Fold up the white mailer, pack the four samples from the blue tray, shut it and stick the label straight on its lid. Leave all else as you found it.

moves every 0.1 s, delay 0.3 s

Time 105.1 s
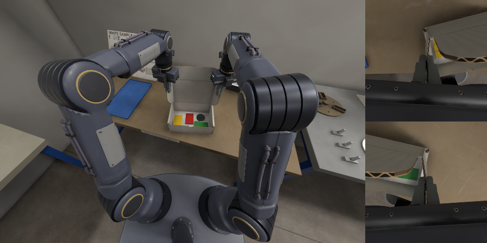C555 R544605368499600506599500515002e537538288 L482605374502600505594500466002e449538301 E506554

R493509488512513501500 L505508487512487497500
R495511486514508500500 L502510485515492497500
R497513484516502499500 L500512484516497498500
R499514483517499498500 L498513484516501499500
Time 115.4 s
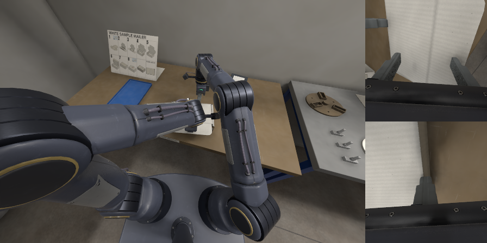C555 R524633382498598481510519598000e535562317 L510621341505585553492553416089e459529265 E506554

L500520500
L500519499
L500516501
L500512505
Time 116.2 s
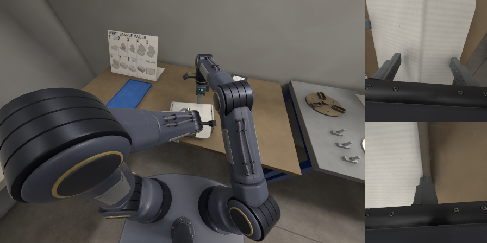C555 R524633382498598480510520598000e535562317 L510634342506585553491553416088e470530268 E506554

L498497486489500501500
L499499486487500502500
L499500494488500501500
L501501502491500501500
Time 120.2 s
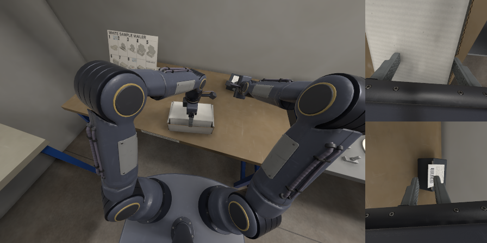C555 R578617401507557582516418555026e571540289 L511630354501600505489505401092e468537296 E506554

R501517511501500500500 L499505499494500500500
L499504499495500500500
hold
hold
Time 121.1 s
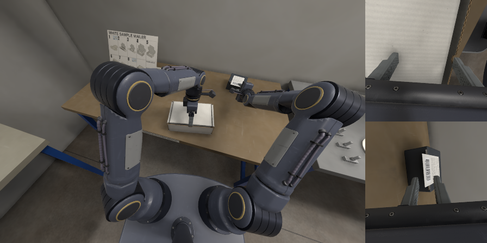C555 R591629413509538592518409536026e583553301 L511632354499600491490491401098e470541301 E506554

hold
hold
L498493499
L495482502498500500460
L485479514502500500460
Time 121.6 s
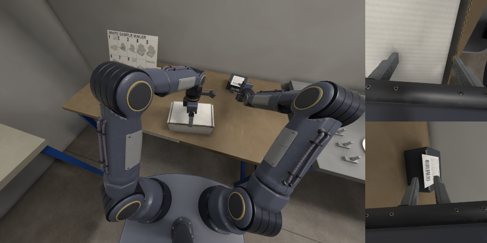C555 R591629414509539592518409536026e583553302 L511632354499600492490492401098e470541301 E506554

L473483526507500500460
L465489535510500499500
L462491539511500498500
L466493535510500499460
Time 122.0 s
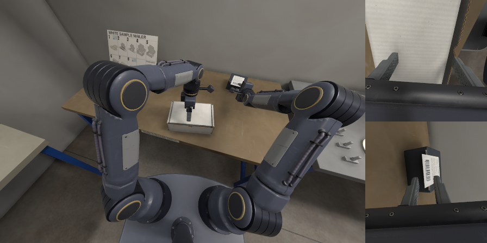C555 R591629413509539592518409537026e583553301 L507626358499600493490493401099e467540300 E506554

L473494528508500500460
L485496516505500500460
L495498504502500500460
L499499499
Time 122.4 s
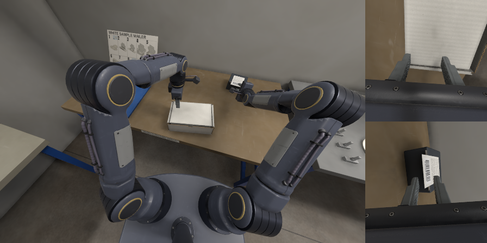C555 R591629413509539592518409537026e583553301 L493622373501600508489508401047e460539301 E506554

hold
hold
hold
hold
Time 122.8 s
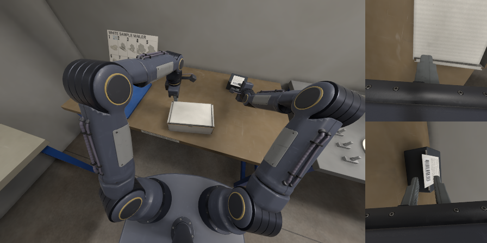C555 R591629413509539592518409537026e583553301 L490622376501599510489510401000e459539302 E506554

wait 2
R503504508
R506508518500501500500
R505510522 L499500499
R502507519
R501506515
R501504511
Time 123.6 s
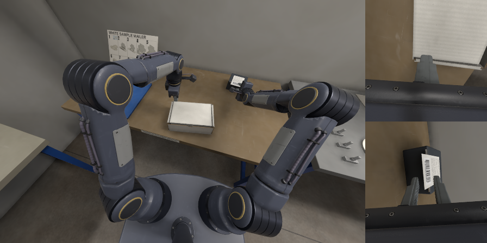C555 R592630416510539592518409537026e584556304 L490622376501599510489510401000e459539302 E506554

R500502506
hold
hold
R500499499500500500474
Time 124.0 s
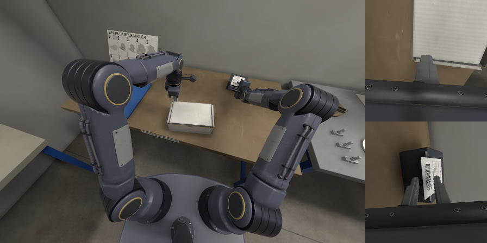C555 R593634424510539592518409537026e583561309 L490622376501599510489510401000e458539301 E506554

hold
hold
hold
hold
hold
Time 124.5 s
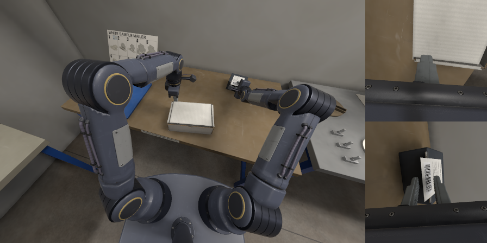C555 R593634425510539592518409537026e583562310 L490622376501599510489510401000e458539301 E506554

hold
hold
hold
R499500498
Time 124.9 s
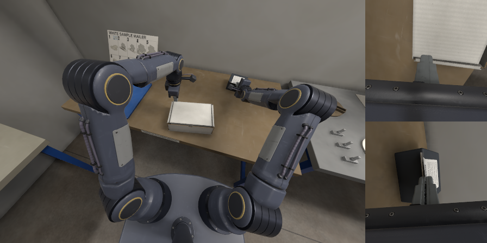C555 R594632426510537592518408535001e583562310 L490622376501599510489510401000e459539302 E506554

R499491498
R499483497
R498476497
R499475498
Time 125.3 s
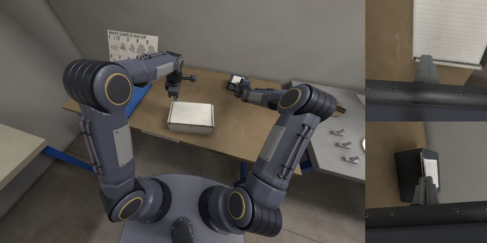C555 R594632426510537592517408535000e583561310 L490622376501599510489510401000e459539302 E506554

R499474500
R499471500
R499468499
R500479499
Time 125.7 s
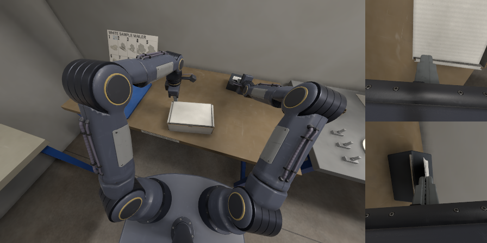C555 R593625425510539592518409536000e582557306 L490622376501599510489510401000e458539301 E506554

R500492499
hold
hold
hold
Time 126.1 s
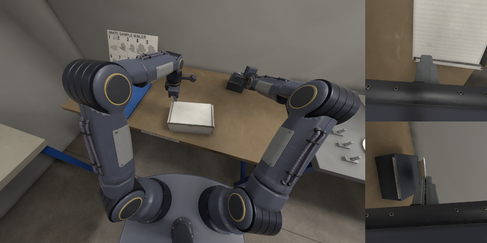C555 R593613425510539592518409536000e580553302 L490622376501599510489510401000e459539302 E506554

hold
hold
hold
hold
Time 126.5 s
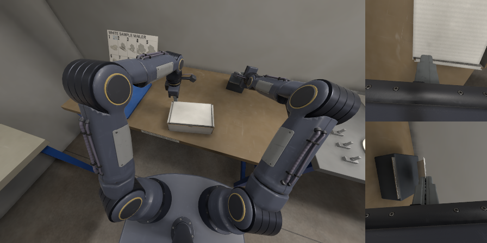C555 R593613425510539592518409537000e580553302 L490622376501599510489510401000e459539301 E506554

R485498485500497500500
R471498470500495500500
R460497459501494500500
R455499455501493500500
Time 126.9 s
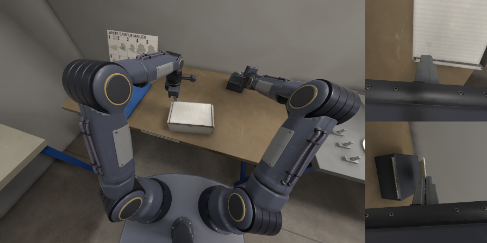C555 R593613425510539592518409537000e580553302 L490622376501599510489510401000e458539301 E506554

R453499453500492500500
R453498452500492500500
R452498453500492500500
R453499453500492500500
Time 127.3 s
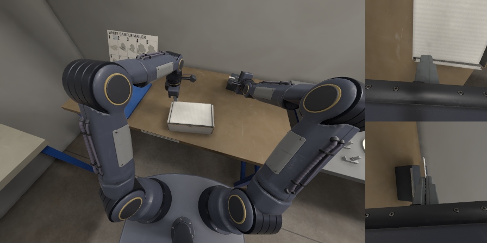C555 R581613412504538592516409537000e578544292 L490622376501599510489510401000e459539302 E506554

R453499453500492500500
R452498452500492500500e498490473
R452498452499492500500 L500499499
R452499453499492500500
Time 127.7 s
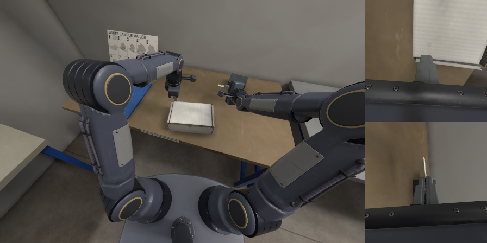C555 R559612390492538592511408539000e574537279 L490622376501599510489510401000e459539302 E506554

R449500456500493500500
R448502461500496500500
R449503467500498500500
R452506472 L502500499
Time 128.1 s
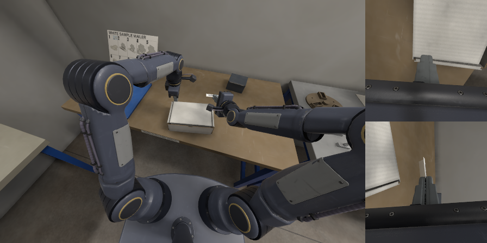C555 R541612373483539591507409540000e573533268 L490622376501599510489510401000e459539302 E506554

R468511483 L514501497
R484516491 L529503495e518503501
R495519495 L539504494e524505502
R498518496500499500500 L540504494e524507503
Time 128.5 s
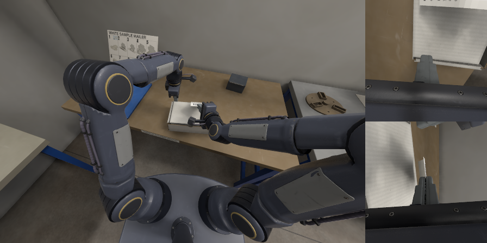C555 R518614356478538590505409540000e565531267 L491622376501599510489510401000e459539302 E506554

R499516495 L539506494
R499514495 L534507495
R499513494 L523512496
R499512495 L512516497500501499500
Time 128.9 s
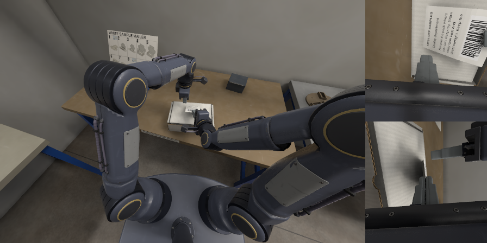C555 R513621354478538590505409540000e558532275 L505624374501599510489510401000e468541303 E506554

R499507497 L503516499
L500514499
L499510499
L499507499
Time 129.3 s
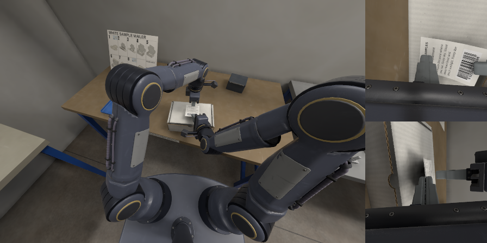C555 R513626352477538590505409540000e555534280 L515628372501599510489510401000e474544305 E506554

L499506499
hold
hold
R500498499500500500514
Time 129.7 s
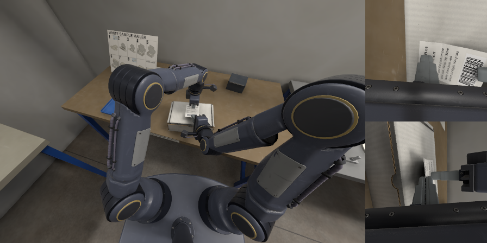C555 R513627352477538590505409540000e554534281 L515633373502599510489511401000e474545306 E506554

R500497499500500500513
hold
R501498497
R505496490
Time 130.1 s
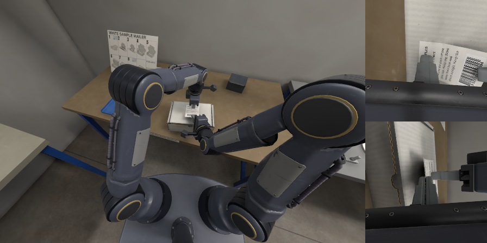C555 R513627352477538590505409540000e554534281 L516633373502599510489511401000e474545306 E506554

R511494484
R521492485
R532490490500500500527
R542487497
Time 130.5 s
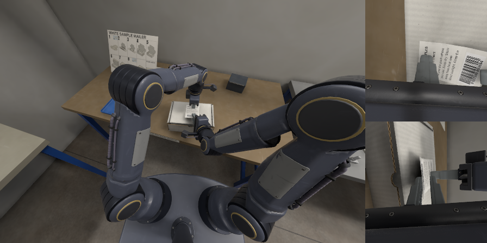C555 R514627350477539589504409541013e556533279 L516633373502599510489510401000e474545306 E506554

R549483503
R554480509
R556478512
R552480512
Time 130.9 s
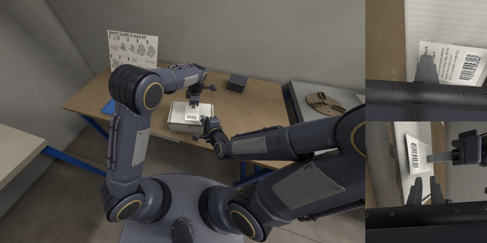C555 R527622346477538589505409540013e568532268 L515633373502599510489510401000e474545306 E506554

R542484510
R525490506
hold
hold
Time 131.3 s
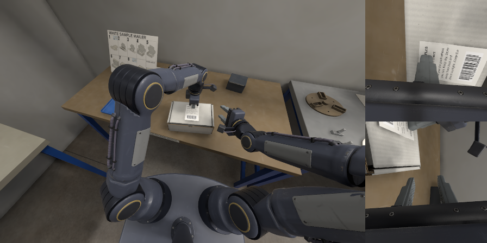C555 R549614351477539589505409541040e580533249 L515633373502599510489511401000e474545306 E506554

hold
hold
hold
hold
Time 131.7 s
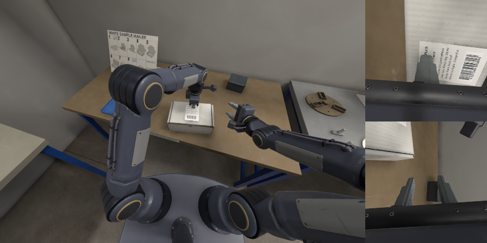C555 R556612352478539589505409541040e580534246 L515633373502599510489511401000e474545306 E506554

hold
R499500500 L499498498
L499491493
R499499499 L497490478
L495495465
L496502471
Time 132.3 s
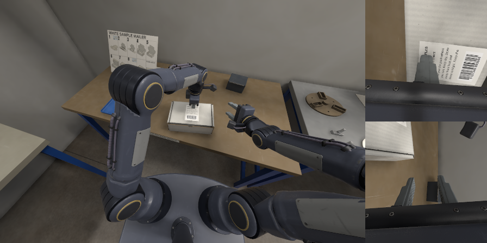C555 R556612352477539589505409541040e580534246 L515633372501599510489510401000e474545306 E506554

L498507488
L499510497
L499509499
L499505499
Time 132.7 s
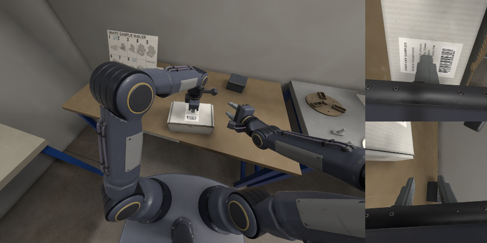C555 R556612352477539589505409540040e580534246 L514631362501599510489511401000e471540299 E506554

hold
L499498498
L498491493
L497490478e495490482
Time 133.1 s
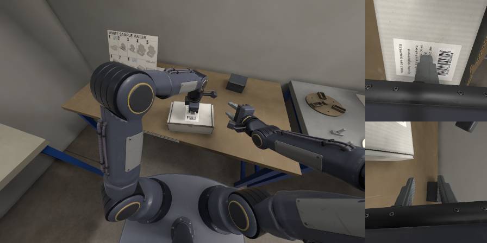C555 R556612352477539589505409540040e580534246 L514633362502599511489511401000e471540299 E506554

L496495466
L497503472
L497508488
L499509497
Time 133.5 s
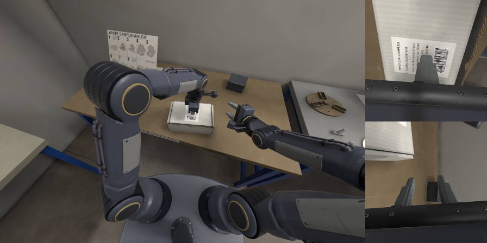C555 R556612352477539589505409541040e580534245 L513631357501599510489510401000e469538296 E506554

L500508499
L500506499
hold
L500506499
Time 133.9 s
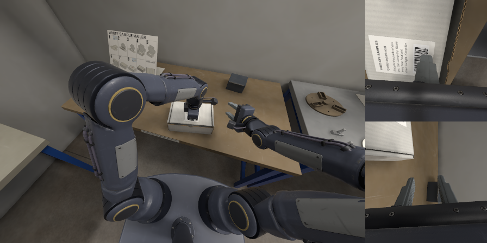C555 R556612352477539589505409541040e580534246 L513633351501599510489510401000e468536292 E506554

hold
hold
L499491499
L497477500500500500540
L485467505501500500540
